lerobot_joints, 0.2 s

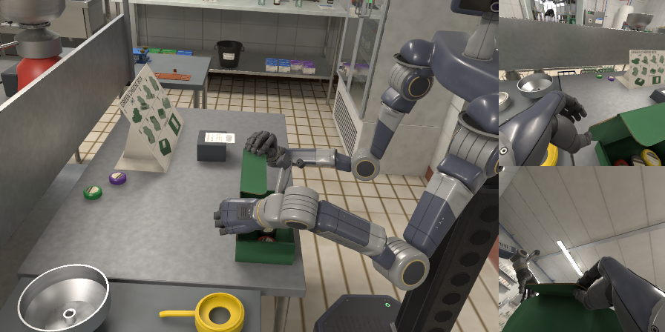R joints -9 20 27 62 120 -87 -108, 533 -82 224, 48 88 2, -4 0 100, 0, tips 19 41 124, 22 54 127, 4 56 127, -14 57 124, -27 49 109. L joints 34 44 -22 79 58 -83 11, 594 205 226, -3 -66 -75, -100 5 -1, 29, tips 15 -24 124, 21 -69 125, 4 -69 126, -12 -69 122, -27 -71 109. Torso joints 609. Base. Camera 628 972 840, -6 -85 -53, -100 3 6
{"right_j1.pos": -8.8, "right_j2.pos": 19.9, "right_j3.pos": 27.2, "right_j4.pos": 62.0, "right_j5.pos": 120.4, "right_j6.pos": -86.9, "right_j7.pos": -107.5, "right_grip.pos": 0, "right_thumb_x.pos": 18.7, "right_thumb_y.pos": 41.4, "right_thumb_z.pos": 123.8, "right_index_x.pos": 22.1, "right_index_y.pos": 54.0, "right_index_z.pos": 126.7, "right_middle_x.pos": 4.0, "right_middle_y.pos": 55.8, "right_middle_z.pos": 126.8, "right_ring_x.pos": -13.5, "right_ring_y.pos": 56.5, "right_ring_z.pos": 124.4, "right_little_x.pos": -27.2, "right_little_y.pos": 48.9, "right_little_z.pos": 109.4, "left_j1.pos": 34.0, "left_j2.pos": 44.4, "left_j3.pos": -21.8, "left_j4.pos": 79.3, "left_j5.pos": 58.0, "left_j6.pos": -83.1, "left_j7.pos": 11.4, "left_grip.pos": 31, "left_thumb_x.pos": 14.8, "left_thumb_y.pos": -24.5, "left_thumb_z.pos": 124.2, "left_index_x.pos": 21.5, "left_index_y.pos": -68.6, "left_index_z.pos": 125.4, "left_middle_x.pos": 4.0, "left_middle_y.pos": -69.2, "left_middle_z.pos": 125.6, "left_ring_x.pos": -12.2, "left_ring_y.pos": -69.5, "left_ring_z.pos": 121.6, "left_little_x.pos": -27.4, "left_little_y.pos": -71.4, "left_little_z.pos": 109.1, "t1.pos": 608.7, "forward.pos": 0.0, "left.pos": 0.0, "turn_left.pos": 0.0}

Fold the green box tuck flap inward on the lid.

{"right_j1.pos": -5.9, "right_j2.pos": 25.7, "right_j3.pos": 26.9, "right_j4.pos": 50.2, "right_j5.pos": 118.6, "right_j6.pos": -96.2, "right_j7.pos": -117.6, "right_grip.pos": 0, "right_thumb_x.pos": 18.7, "right_thumb_y.pos": 55.6, "right_thumb_z.pos": 117.7, "right_index_x.pos": 20.6, "right_index_y.pos": 42.7, "right_index_z.pos": 122.9, "right_middle_x.pos": 4.4, "right_middle_y.pos": 46.7, "right_middle_z.pos": 122.2, "right_ring_x.pos": -11.3, "right_ring_y.pos": 46.1, "right_ring_z.pos": 119.2, "right_little_x.pos": -27.2, "right_little_y.pos": 48.8, "right_little_z.pos": 109.4, "left_j1.pos": 33.9, "left_j2.pos": 44.6, "left_j3.pos": -21.8, "left_j4.pos": 79.1, "left_j5.pos": 58.0, "left_j6.pos": -83.1, "left_j7.pos": 11.4, "left_grip.pos": 31, "left_thumb_x.pos": 14.6, "left_thumb_y.pos": -24.7, "left_thumb_z.pos": 125.0, "left_index_x.pos": 21.5, "left_index_y.pos": -68.8, "left_index_z.pos": 125.5, "left_middle_x.pos": 4.1, "left_middle_y.pos": -69.4, "left_middle_z.pos": 125.7, "left_ring_x.pos": -12.3, "left_ring_y.pos": -70.2, "left_ring_z.pos": 121.7, "left_little_x.pos": -27.4, "left_little_y.pos": -71.2, "left_little_z.pos": 109.0, "t1.pos": 608.3, "forward.pos": 0.0, "left.pos": -0.3, "turn_left.pos": 0.0}
